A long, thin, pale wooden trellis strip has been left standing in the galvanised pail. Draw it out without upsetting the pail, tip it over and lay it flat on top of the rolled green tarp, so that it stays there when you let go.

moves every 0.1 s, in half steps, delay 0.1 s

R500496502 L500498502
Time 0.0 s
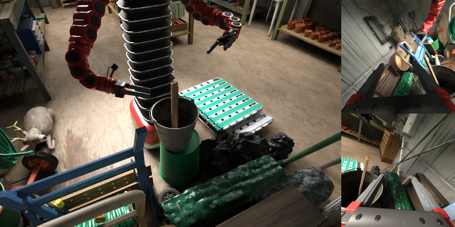C543 R474626424597523497505463407080e407574461 L552606480446507416426543552080e554594572

R500492500 L494500500500502494500
R497482497500500498500 L487504497500504485500
R496470493499500496500 L476510494500508475500
R493460489498500492500 L466514490501512465500
R490450486496500493500 L458520488501516454500
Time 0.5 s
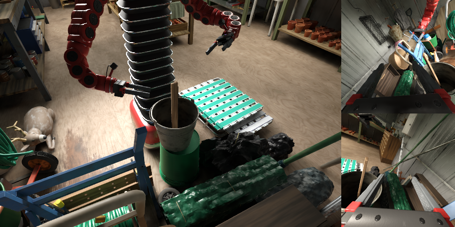C543 R474624424598522496505463407080e406572459 L549606479444512418431549554080e554593571

R487440483496498491500 L451522486501518446500
R485430481496498491500 L447524485501520440500
R483424482497498488500 L446526483503520437500
R481418482497498488500 L447524480503522437500
R477412483497498488500 L448526482503522437500
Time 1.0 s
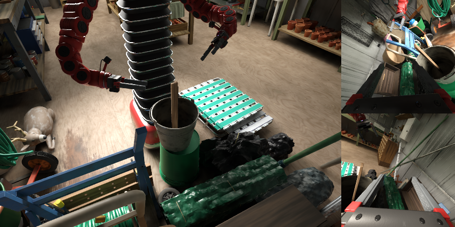C543 R471612420599516497503460408080e402565456 L540612475443535425461569561080e553589570

R474408486497498488500 L448526482503522437500e509462485
R473408490497496488500 L448526484501520438500
R470406495497496488500 L450524482501522438500
R467408498497496488500 L450524484501522438500
R463410501498496490500 L451522479501522438500
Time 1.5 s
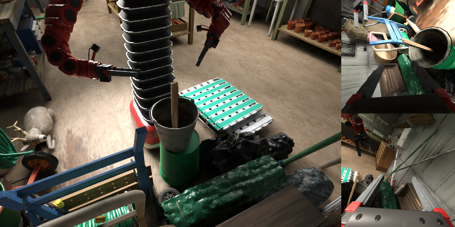C543 R466594417600508498502458409080e396553451 L529617472453559434502576565080e554582567

R462412506499496490500 L450524482503520437500
R461414510500496492500 L451520479501520438500
R462418514502496493500 L452520481500520436500
R461424516503496495500 L454518481500522436500e477478427
R461428518503496495500e470442506 L456518480500522436500
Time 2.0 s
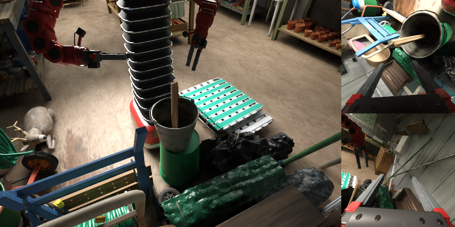C543 R458578418600503500501458409080e389538449 L519623468473576440543565563080e554576557

R464434522503498495500e467454515 L459516477501522438500
R465438523503498495500e469460522 L460516479503520437500
R465444525505498497500e467464523 L457514478501520438500
R465450525e469466524 L458514482501518440500
R467456525506500499500e473468525 L460512481502518444500
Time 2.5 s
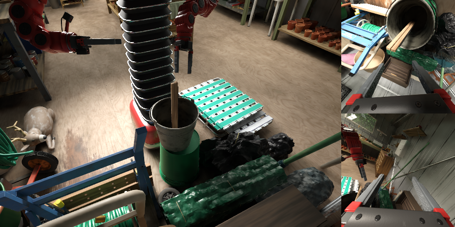C543 R451566422600501501501461408080e383527451 L511627463499582443575539554080e546572541

R469458524506500499500e476472527 L463508483501516448500
R471464524506500500500e478478528 L467508486503514454500
R473468523506500500500e479482532 L470506487502514458500
R475472523e481482532 L475504490501512465500
R478474520504502501500e484486527 L477502491500510469500
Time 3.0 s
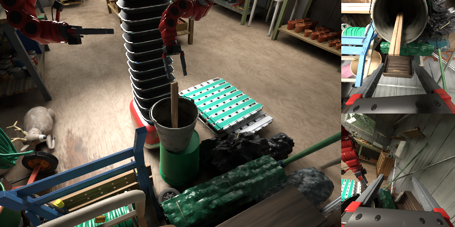C543 R445559426600501501501465407080e378521457 L504629460520579443588511546080e533572528

R484480517 L482500494500506477500
R490486511502500500500
R498494507
L499498502
hold
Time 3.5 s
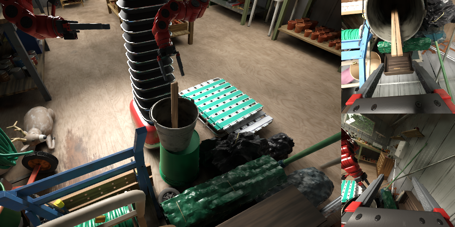C543 R442556428600501500501466406080e376518460 L501630458528577442590500543080e525572523

hold
R501496504
hold
R501494506
L503496503
R502494508
hold
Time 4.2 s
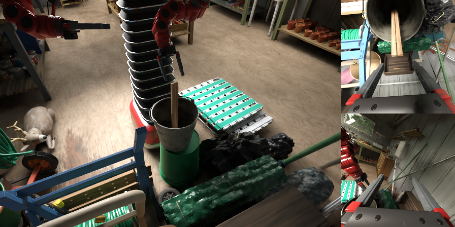C543 R442556428600501500501466406080e376518460 L501630459528577442591500543080e525572524

hold
hold
L502522501500502500500
L504548499500504500500
L506582499
L506604499500504500500
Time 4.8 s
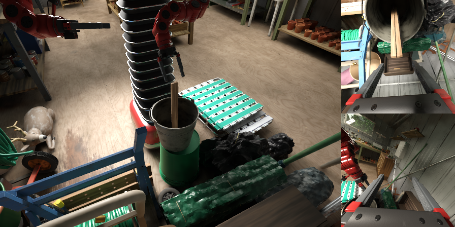C543 R442556428600501500501466406080e376518460 L502632458527577442591500542080e525573524

L506614500500504500500
L505616503e481558513
L503606505e478552512
L503596505e476546510
L503580505
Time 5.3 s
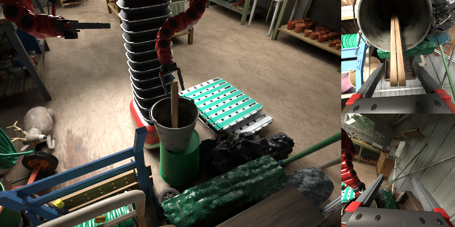C543 R442556428600501500501466406080e376518460 L502653457526577441592500540080e522584526

L501566506
L501542506
hold
hold
hold
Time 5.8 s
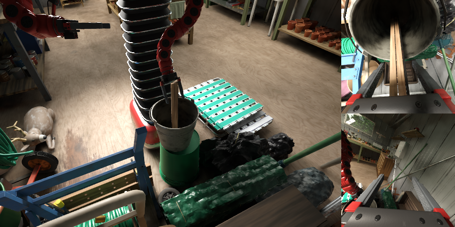C543 R442556428600501500501466406080e376518460 L502666458526577441592500540080e517590528

hold
L500498502500500500460
L500498502500500500460
L500498502500500500460
L500498502500500500460
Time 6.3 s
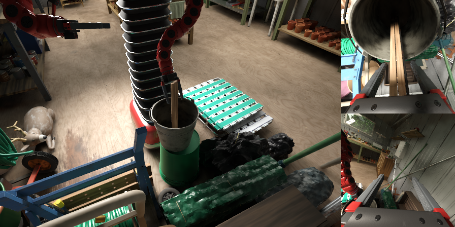C543 R442556428600501500501466406080e376518460 L502666458526577441592500540064e517590528

L500498502500500500460
L500498502500500500460
L502494501498500500490
L512476499499498502490
L525452500500496506490
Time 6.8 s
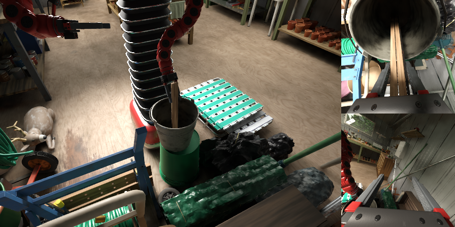C543 R442556428600501500501466406080e376518460 L502666458525577441592500540042e517590528

L538422503501492510500
L550398510500488515500e584436497
L566382514499484519500e596422504
L579374519499478521500e601412515
L584382520500474525500e593418524
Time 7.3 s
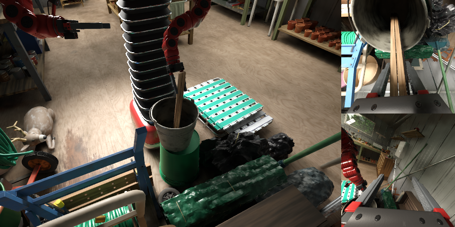C543 R442556428600501500501466406080e376518460 L511649459522579443588508546042e530581528

L584392520501472527500e584428530
L583404518501472529500e574448539
L582408512500470531500e563468544
L584408505500468533500
L582404498499466537500
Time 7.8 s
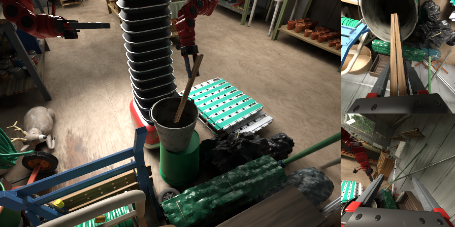C543 R442556428600501500501466406080e376518461 L526629462517584449575523562042e547568534

L587400484498464542500e563466513
L583398470496460549500e562470499
L579400453494458551500e557474479
L571406438493456553500e546482461
L563412422493456553500e538482441
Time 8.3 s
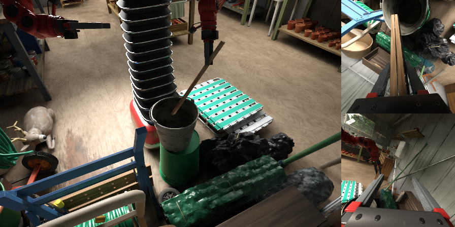C543 R442556428600501500501466406080e376518461 L542611457502587452546542578042e558562536

L558418411495456553500
L554426406499456552500
L548430399501458553500
L543432394503458553500
L538436391506458554500
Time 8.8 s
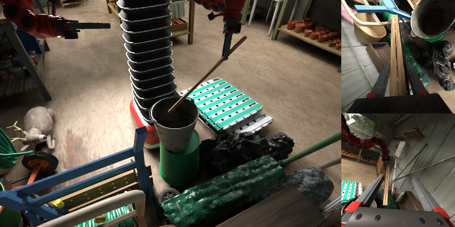C543 R442556428600501500501466406080e376518461 L554596439485585449504552585042e565558521

L532440391508458554500
L525440388508458554500
L519440388508458554500
L512440387508458554500
L505440389508458554500
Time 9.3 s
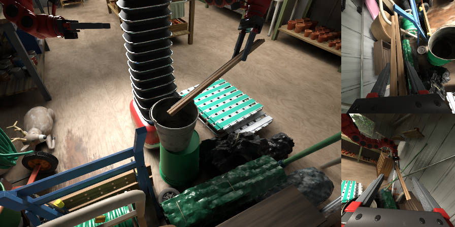C543 R442556428600501500501466406080e376518461 L559584416468579447462540583042e567547499

L499440393508458554500
L491440399505460552500
L487442410504460548500
L486446423505464542500
L484452436503466536500
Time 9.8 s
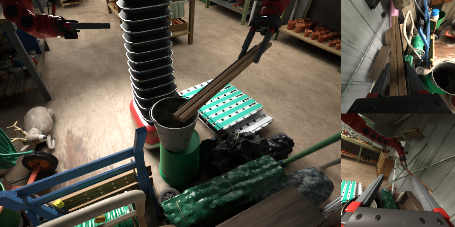C543 R442556428600501500501466406080e376518461 L558574395456567440430516570042e566530482

L482460453504472530500e489416464
L485468467504476524500e494434475
L489476482e499454482
L497488495502492508500
L500492502
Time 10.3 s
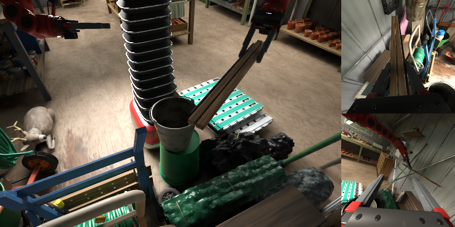C543 R442556428600501500501466406080e376518461 L555567386455562435418501557042e563515475

hold
hold
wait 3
L500496506
hold
hold
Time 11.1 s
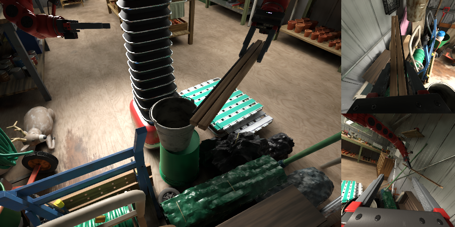C543 R442556428600501500501466406080e376518461 L555567386456561435417500556042e563514475

hold
hold
R503498503 L501498506
R501504504e501508496 L501502506e502510500
R501512504e501516496 L501510506e502518500
R500520502e501526496 L499520504e502528500
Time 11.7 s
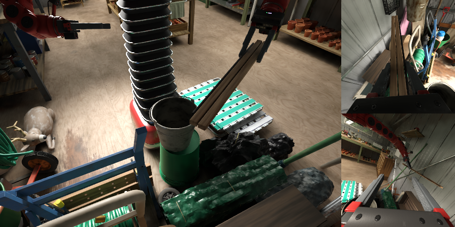C543 R442556428600501500501466406080e376518461 L555567386456561435417500556042e563514475

R502528501e501534496 L499528504e502536500
R502538501e501544498 L499538504e502546500
R503546503e501552498 L501546504e502554500
R501556504e500562500 L499554504e504562499
R501562504e498568500 L501560504e504568501
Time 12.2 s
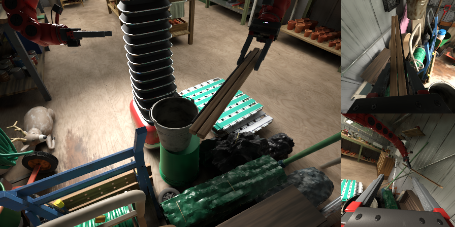C543 R442564428600501500501466406080e376524461 L555575386456561435417500556042e563521475

R501566504e498574500 L501564504e504572501
R501564504e500572500 L501564506e504572501
R501562504e500568498 L501560504e502568501
R501560504e500566498 L499558504e502566500
R501556504e501560498 L499554504e502562500
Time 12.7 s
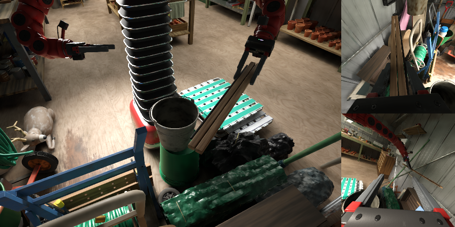C543 R442577428600501500501466406080e376538461 L555588386456561435417500556042e563534475

R501558504e500564498 L499556504e502564501
R501554504e501560498 L501552504e504562499
R501556504e501562498 L501554504e504562499
R500556502e501562498 L501554504e502564501
R500558502e500564498 L499558504e502566500
